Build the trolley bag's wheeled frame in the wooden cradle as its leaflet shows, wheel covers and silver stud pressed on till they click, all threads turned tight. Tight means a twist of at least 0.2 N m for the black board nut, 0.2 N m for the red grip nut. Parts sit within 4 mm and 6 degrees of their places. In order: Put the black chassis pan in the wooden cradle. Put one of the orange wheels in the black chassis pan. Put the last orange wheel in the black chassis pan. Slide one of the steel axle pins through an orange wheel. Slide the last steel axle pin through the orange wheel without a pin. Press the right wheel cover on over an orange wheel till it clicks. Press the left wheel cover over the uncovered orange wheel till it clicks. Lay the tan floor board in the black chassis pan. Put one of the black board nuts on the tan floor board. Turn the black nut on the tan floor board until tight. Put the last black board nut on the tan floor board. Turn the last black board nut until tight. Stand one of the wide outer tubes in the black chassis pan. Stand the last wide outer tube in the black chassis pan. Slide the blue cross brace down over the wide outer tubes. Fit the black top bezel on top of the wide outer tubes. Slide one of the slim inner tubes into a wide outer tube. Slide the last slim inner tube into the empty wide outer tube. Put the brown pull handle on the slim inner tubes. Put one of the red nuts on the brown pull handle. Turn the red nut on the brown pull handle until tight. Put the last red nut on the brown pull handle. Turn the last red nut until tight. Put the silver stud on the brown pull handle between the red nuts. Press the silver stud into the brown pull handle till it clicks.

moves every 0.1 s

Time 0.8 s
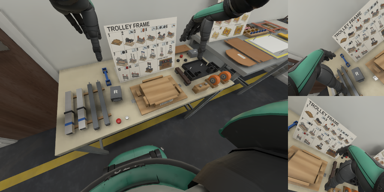C557 R547548338499600500471500596096t515488623i521606624m504606625r487607622l472604602e623519265 L467542322501600500530500405096t515512623i521394624m504394625r487393622l472396602e405536270 E483547

R500500500
R500500499
hold
B499496502
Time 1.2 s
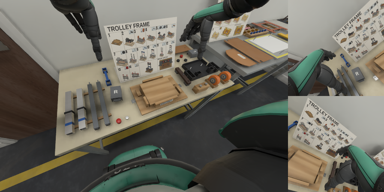C557 R547549338500600500471500596096t515488623i521606624m504606625r487607622l472604602e623519266 L467542322501600500530500405096t515512623i521394624m504394625r487393622l472396602e406537270 E483547

B497487506
B495476512
B493465517
B492458521
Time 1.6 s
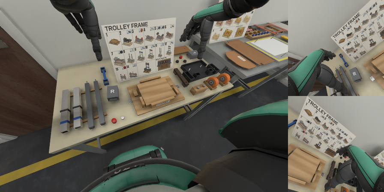C557 R547548338500600500471500596096t515488623i521606624m504606625r487607622l472604602e621519265 L467542322501600500530500405096t515512623i521394624m504394625r487393622l472396602e405537271 E483547

B491454523
B491454523
B492457521
B493465518
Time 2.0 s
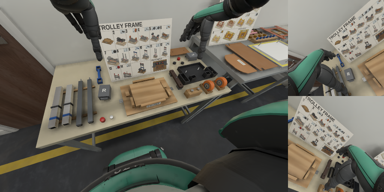C557 R547549338499600500471500596096t515488623i521606624m504606625r487607622l472604602e621519265 L467542322501600500530500405096t515512623i521394624m504394625r487393622l472396602e404537271 E483547

B495475513
B497486507
hold
hold
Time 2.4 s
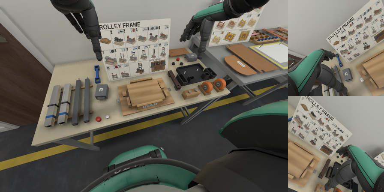C557 R547549338499600500471500596096t515488623i521606624m504606625r487607622l472604602e623519265 L467542322501600500530500405096t515512623i521394624m504394625r487393622l472396602e406537270 E483547

hold
hold
hold
hold
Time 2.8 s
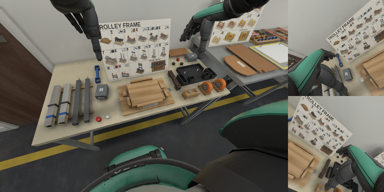C557 R547549338500600500471500596096t515488623i521606624m504606625r487607622l472604602e622519265 L467542322501600500530500405096t515512623i521394624m504394625r487393622l472396602e406537270 E483547

hold
hold
hold
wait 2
Rr500497501
